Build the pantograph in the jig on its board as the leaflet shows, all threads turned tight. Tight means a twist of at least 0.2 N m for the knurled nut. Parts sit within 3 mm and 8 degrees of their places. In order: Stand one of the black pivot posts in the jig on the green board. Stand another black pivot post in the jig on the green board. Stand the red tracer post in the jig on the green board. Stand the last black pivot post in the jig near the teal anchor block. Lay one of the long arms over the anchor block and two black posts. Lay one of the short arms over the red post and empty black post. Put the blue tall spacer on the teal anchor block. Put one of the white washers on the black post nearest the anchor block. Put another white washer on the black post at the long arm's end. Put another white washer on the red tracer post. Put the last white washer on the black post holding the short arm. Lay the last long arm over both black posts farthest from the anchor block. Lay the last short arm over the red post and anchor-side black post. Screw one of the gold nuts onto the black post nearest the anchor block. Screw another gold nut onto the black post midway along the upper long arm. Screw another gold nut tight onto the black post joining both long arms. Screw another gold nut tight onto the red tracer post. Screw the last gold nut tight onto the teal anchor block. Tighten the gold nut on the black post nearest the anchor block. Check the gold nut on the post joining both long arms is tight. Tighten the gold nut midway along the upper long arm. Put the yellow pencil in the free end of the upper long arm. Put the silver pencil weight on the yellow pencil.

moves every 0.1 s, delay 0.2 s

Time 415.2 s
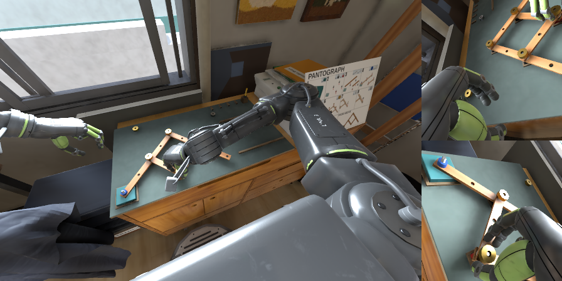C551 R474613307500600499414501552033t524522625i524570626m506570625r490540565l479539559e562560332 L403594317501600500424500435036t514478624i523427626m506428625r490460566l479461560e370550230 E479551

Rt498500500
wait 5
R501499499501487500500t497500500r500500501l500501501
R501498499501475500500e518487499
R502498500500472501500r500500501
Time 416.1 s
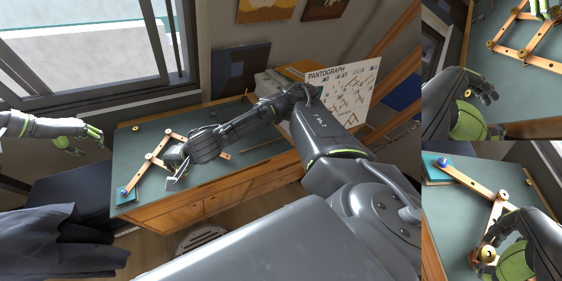C551 R474613307500600499414501552032t518523625i524570626m506570625r490540565l479539559e562560332 L403594317501600500424500435036t514478624i523427626m506428625r490460566l479461560e370550230 E479551

R501498500499475501500
R501499500500485500500
hold
hold
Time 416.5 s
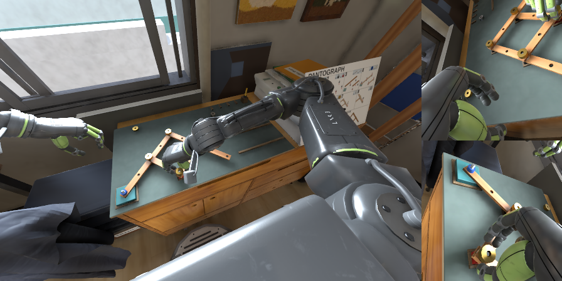C551 R473613307500600500401500516032t515523625i524570626m506570625r490540566l479539560e568555332 L403594317501600500424500435036t514478624i523427626m506428625r490460566l479461560e370550230 E479551

R501499499499500501500t500506500i500494500m500495500
R501500499
R501500499t500506500i500494500m500495500
Rt500500499i500494500m500495500
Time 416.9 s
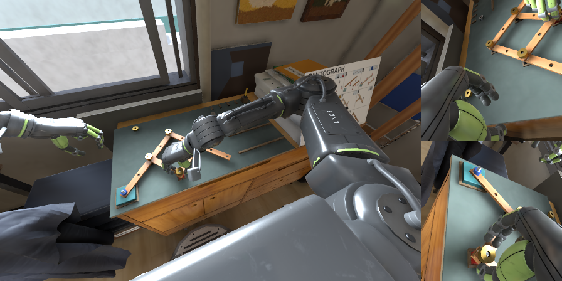C551 R474613307500600500401500512030t515524625i524569626m506569625r490540566l479539560e569554331 L403594317501600500424500435036t514478624i523427626m506428625r490460566l479461560e370550230 E479551

Ri500494500m500495500
Ri500498500m500495500
Rt500510498i499497499m500498499l500500499
Rt502524493i498491496m500493496r500500498l500500498
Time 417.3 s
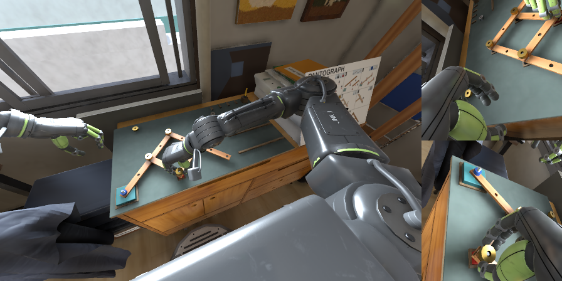C551 R473613307499600499401500512022t515526624i524562626m506563626r490540566l479539560e569555331 L403594317501600500424500435036t514478624i523427626m506428625r490460566l479461560e370550230 E479551

Rt504535487i497485494m500488493r500500497l501500497
Rt504536485i497483493m499485492
Rt503534486r500500497l501501497
Ri498482493r500500497
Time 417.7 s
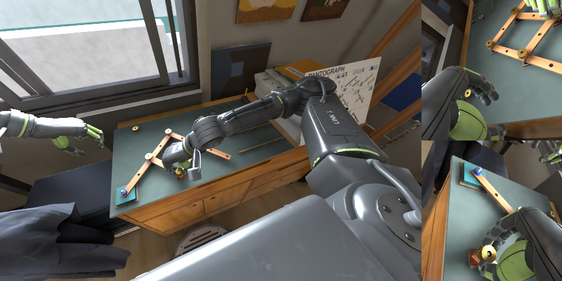C551 R473613307500600499401500512018t516529624i524561625m506562625r490540564l479539558e569555331 L403594317501600500424500435036t514478624i523427626m506428625r490460566l479461560e370550230 E479551

Rl500500498
Ri497483493m501485493r500500497l500500498
hold
Rr500501497l500501498
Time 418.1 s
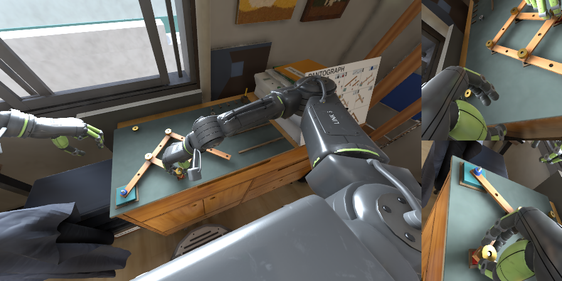C551 R473613307500600499401500512016t517530624i525560625m505562624r490540561l479540555e569555332 L403594317501600500424500435036t514478624i523427626m506428625r490460566l479461560e370550230 E479551

Rt507532486
Rt509532486
Rt510532486l500500499
Rt505530487
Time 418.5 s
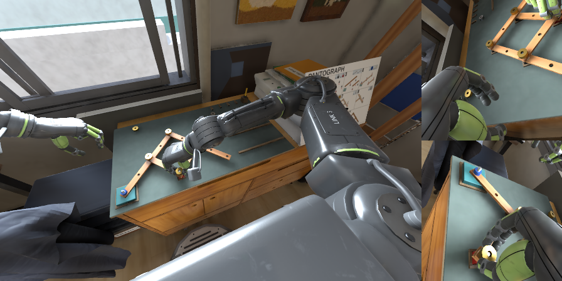C551 R473613307500600499401500512016t520530624i523560625m506562625r490541558l479541553e569555332 L403594317501600500424500435036t514478624i523427626m506428625r490460566l479461560e370550230 E479551

Rt500528488
Rt497527489m499487494
hold
hold
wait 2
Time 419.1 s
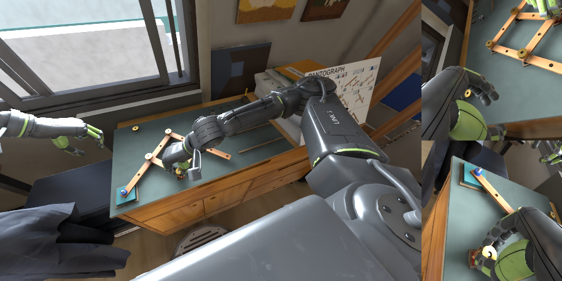C551 R473613307499600499401500511014t524532624i523560625m506561624r490541557l478541552e569555332 L403594317501600500424500435036t514478624i523427626m506428625r490460566l479461560e370550230 E479551

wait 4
Rt497487500i500507500m501507499
Rt497482500
Rt497482499i499507499
Ri499507500m500509500
Rt499501500i499507500m499507501
Rt499505502i499505501m498504502
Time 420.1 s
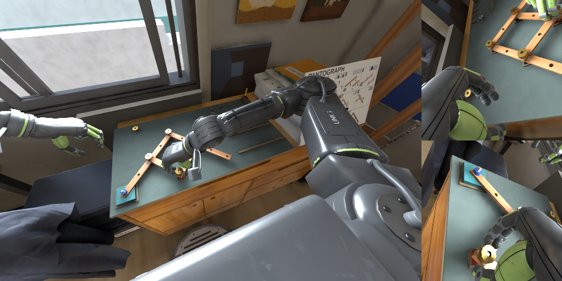C551 R473613307500600499401500512037t521516623i522567624m507568623r490541557l478541552e569555331 L403594317501600500424500435036t514478624i523427626m506428625r490460566l479461560e370550230 E479551

Rt499506502
hold
Rm499499500
hold
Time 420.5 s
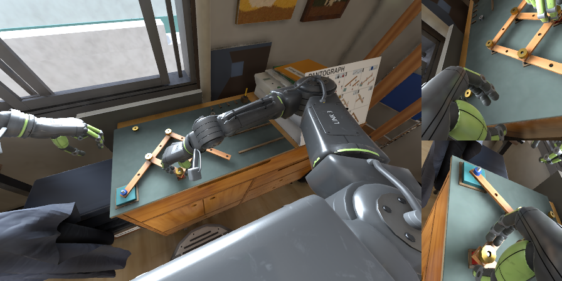C551 R473613307500600499401500512039t520519625i521573625m505573625r490541557l478541552e569555331 L403594317501600500424500435036t514478624i523427626m506428625r490460566l479461560e370550230 E479551

hold
R501498500500497500500t496504499i502500500m502499500r500499509l501498508
R501497500501494500500t496514497i502495499m502494498r500500507l501498506
Rt496505499i502499500m502498499r500500507l500499506
R501499500500499500500t500514497i500493499m500493498r500501500l500501500
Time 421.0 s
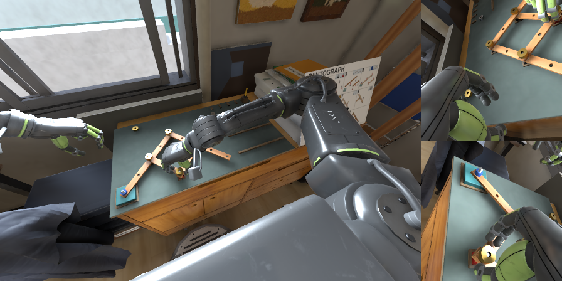C551 R473613307500600499400500509035t518522624i522573625m505572625r490540562l479539556e569554331 L403594317501600500424500435036t514478624i523427626m506428625r490460566l479461560e370550230 E479551

R501499500t499496501i501500501m500502501r500500502l500500501
Rt499495501
Rt499495501i501497501m500498502
R500500499t499498500i500495500m500496501
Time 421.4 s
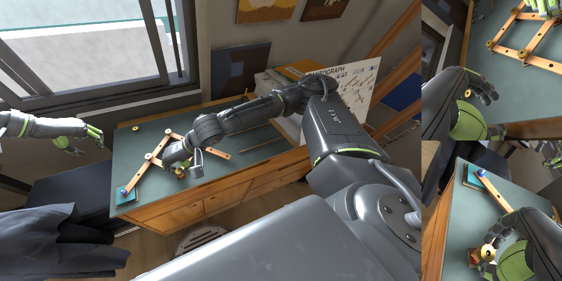C551 R474613307500600500400500506027t516527624i523568625m506568624r490540565l479539559e569554331 L403594317501600500424500435036t514478624i523427626m506428625r490460566l479461560e370550230 E479551

R501501499i500494500
R501501499i500494500m500494500
Ri500494500m500494500
Ri500494500m500494500
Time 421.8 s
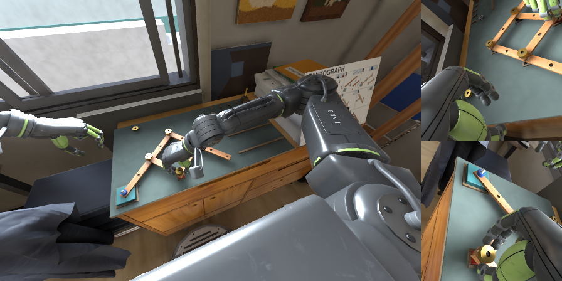C551 R473613307500600500400500506026t515523624i524564626m506565626r490540566l479539559e569554331 L403594317501600500424500435036t514478624i523427626m506428625r490460566l479461560e370550230 E479551

Ri499499499m500494499
Rt501509499i499494498m500495498r500500499
Rt502523494i498488495m500490494r500500497l500501498
Rt503534488i497482493m499485491l501500497
Rt503528490i497485494m499487493r500500497l501500497
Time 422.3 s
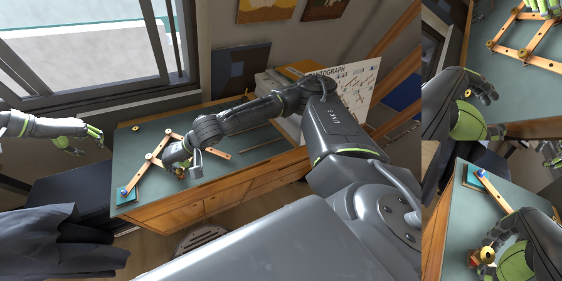C551 R473613307500600500400500506021t515524624i524560625m506560626r490540566l479539559e569554331 L403594317501600500424500435036t514478624i523427626m506428625r490460566l479461560e370550230 E479551

Rr500500497l501501498
R501499499500503500500t504521493i497487495m500489495l500500498
R501499499500521500500r500500497l500500498e495526499
R502499499500541500500t505527491i497484494m500487494l500500498e483540499
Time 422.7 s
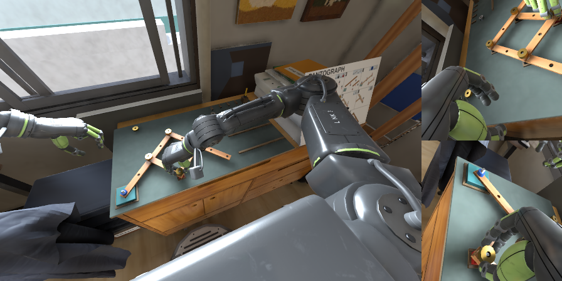C551 R473613307500600500400500506017t514527624i524560625m505559625r491540562l479539556e569554331 L403594317501600500424500435036t514478624i523427626m506428625r490460566l479461560e370550230 E479551

R502499500500550500500t506530488i496484493m500484492r500500497l500501498
R502499501500548500500t506530488m500481490l500501498
R502498502501523500500t508530488r499501498l500501498
R503499502501494500500t511530488m497479489r499501498
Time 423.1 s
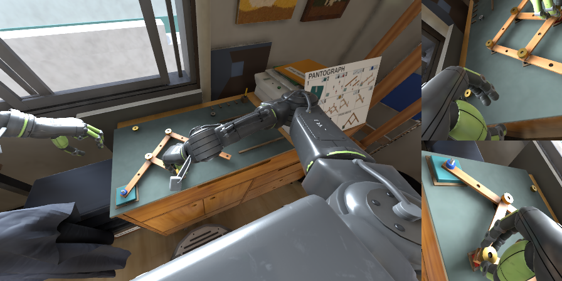C551 R473613306500600499415501553016t512528623i524556625m506562626r491540559l479540554e561566332 L403594317501600500424500435036t514478624i523427626m506428625r490460566l479461560e370550230 E479551

R504499502500486500500
Rt513531488i498487495r500501499l500501499
hold
hold
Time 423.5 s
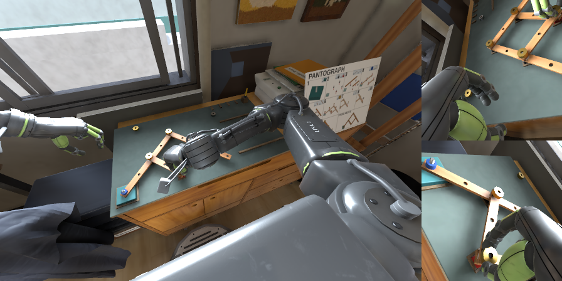C551 R473613307499600499420500560016t511528623i523557624m511562625r490541557l479541552e560567332 L403594317501600500424500435036t514478624i523427626m506428625r490460566l479461560e370550230 E479551

Rm494478489r500502499
Rt508522493i498490496m495483492r500501499
Rt502507499i499497499m500495498r500499500
R503499501t499499500i500502500m505501500r500499501
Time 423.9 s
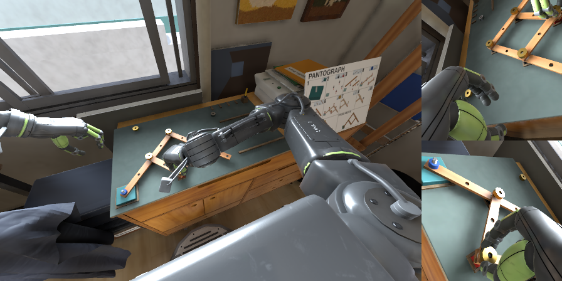C551 R473613307500600499419500559016t512528623i524557625m509562626r490542556l478542551e560567332 L403594317501600500424500435036t514478624i523427626m506428625r490460566l479461560e370550230 E479551

Rt499497500i500504500m502503500
Rt500495500i500506500m502506500l500500501
Rt501493500i500511500m500508499r500500503l500499501
Rt502497500i500512499m497507499r500499504l501498505
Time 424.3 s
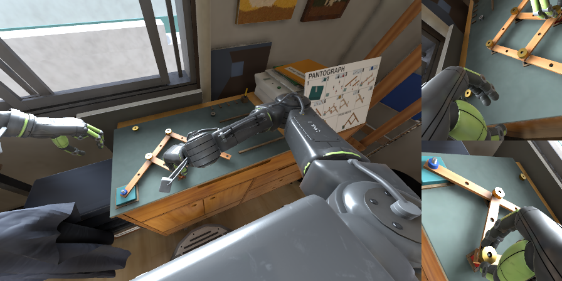C551 R473613307500600499420500559021t513526624i524560625m510564626r490542557l478542551e560567332 L403594317501600500424500435036t514478624i523427626m506428625r490460566l479461560e370550230 E479551

Rt502500501i499508500m497502500l500499503
Ri499502500m497499500r500499506l501499505
Ri499498501l500499504
Rr500500504
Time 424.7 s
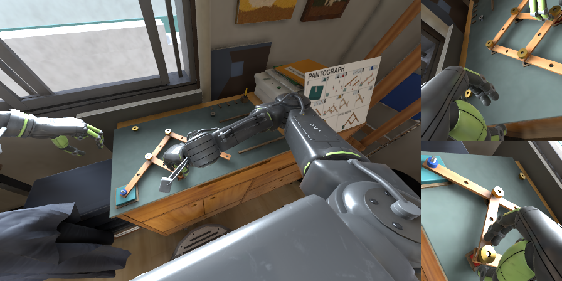C551 R473613307500600499420500560036t514522624i524572625m508572625r490541560l478540555e560567331 L403594317501600500424500435036t514478624i523427626m506428625r490460566l479461560e370550230 E479551

Ri500499500m499500500r500500502
Rl500500501
R501499500501497500500
R501499500501485500500
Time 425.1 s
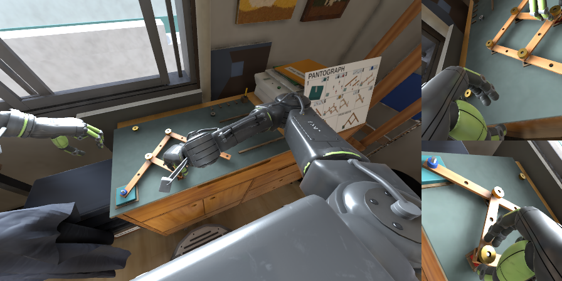C551 R473613307500600499420500560033t515523625i523570625m507570625r490540566l478539559e560567332 L403594317501600500424500435036t514478624i523427626m506428625r490460566l479461560e370550230 E479551

R502498500500474500500e521488498
R502498500500470500500
R502499500500473501500
R501499500500484501500
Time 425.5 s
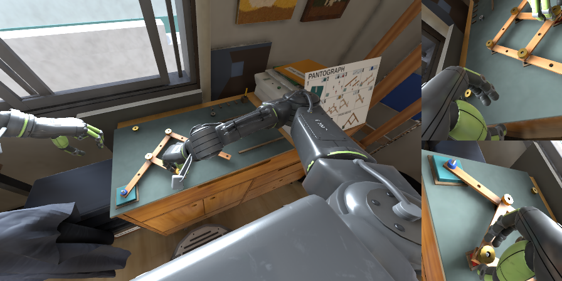C551 R473613307500600500407500536033t515523625i524570625m506570625r490540566l478539559e565565331 L403594317501600500424500435036t514478624i523427626m506428625r490460566l479461560e370550230 E479551

hold
hold
Rt500503499m500499500
R501501499t500507499i500496500m500495500
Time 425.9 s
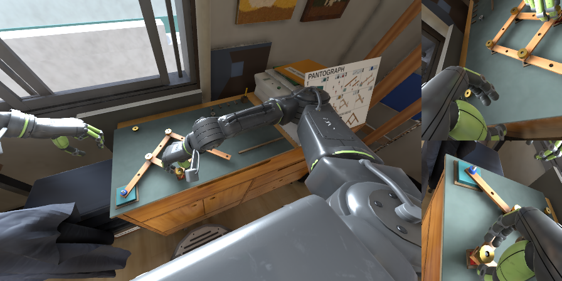C551 R473613307499600500401499517033t515523625i524570625m506570625r490540566l478539559e569562331 L403594317501600500424500435036t514478624i523427626m506428625r490460566l479461560e370550230 E479551

R502502499499501499500t500506500
Rt500499500i500496500m500495500
R501499499500500500500i500496500m500495500
Ri500496500m500495500
Ri500496500m500495500
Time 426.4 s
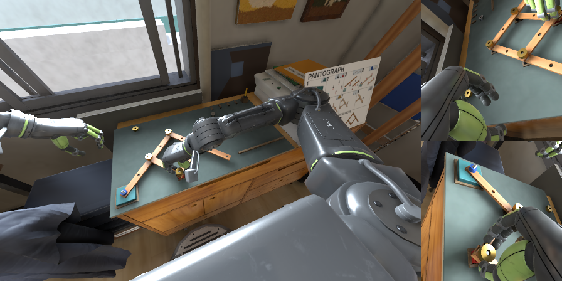C551 R474614307500600499402501518024t514527625i524567625m506566625r490540566l478539559e569562331 L403594317501600500424500435036t514478624i523427626m506428625r490460566l479461560e370550230 E479551

Ri500496500m500499500
Ri500495500
Rt501504500i500499500m500497499
Rt502515497i499494498m500492497r500500498l501500499
Rt503527491i498488495m499486494r500500497l501500497
R501499499500503500500
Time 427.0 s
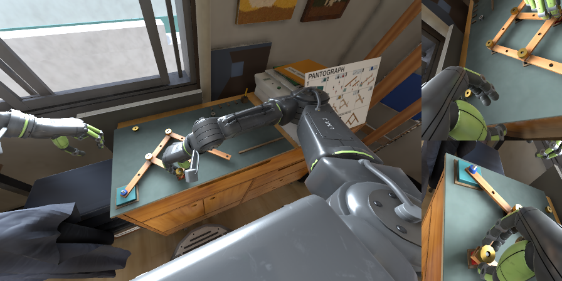C551 R474613307500600500402500517021t515525624i524562626m506561626r490540566l478539559e569562331 L403594317501600500424500435036t514478624i523427626m506428625r490460566l479461560e370550230 E479551

R502499499500521500500t503524492i498487495m499486494r500500497
R502499500500541500500t504527491i497485495m500484493r500500497l501501498
R502500500500552500500t507530488i497484494m499482491l501501498
R503500501500556500500t510533487i497484494m498479490r500500497l500501498
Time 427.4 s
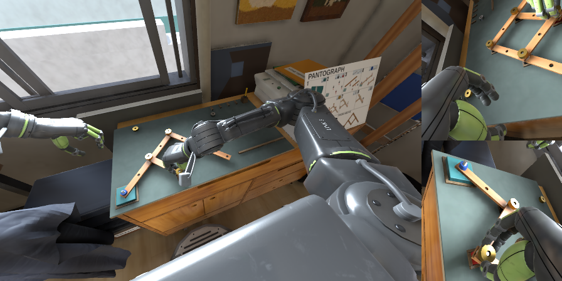C551 R474613307500600499407501538018t511528624i524561625m506561626r490540562l479539556e567564331 L403594317501600500424500435036t514478624i523427626m506428625r490460566l479461560e370550230 E479551

R503499501501529500500i497487495m498478489l500500498
R502499501501486500500t512531487i496486494m503481490r500501497l500500498e514501499
R503499501501475500500t513531487l500500498
R502498501500487500500
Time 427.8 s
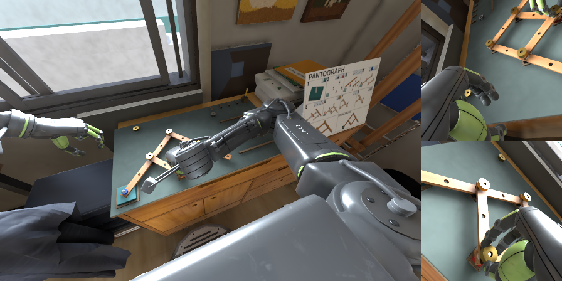C551 R474613307500600499437500578013t509530623i524558625m500559625r491540559l479540553e552571331 L403594317501600500424501435036t514478624i523427626m506428625r490460566l479461560e371550230 E479551

Rt505532487i495480492m496483492r499501498l500501499
hold
hold
Rt502523492i499485495m500490495
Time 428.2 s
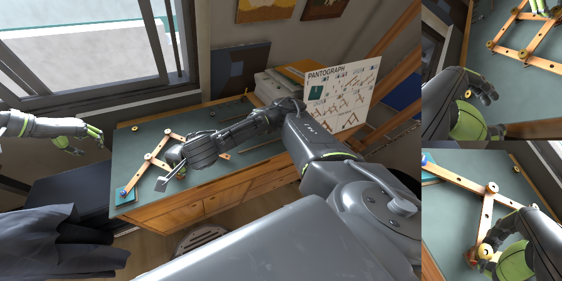C551 R474613307500600499425501566016t517529624i523563626m507557625r490542557l479541552e558570331 L403594317500600500424500435036t514478624i523427626m506428625r490460566l479461560e370550230 E479551

Rt502507498i501496499m501497498
R500499498t502499500i501501500m502501500r500500501
Rt501497500i500503500m501503500
Rt501495500i500505500m501506500l500499501
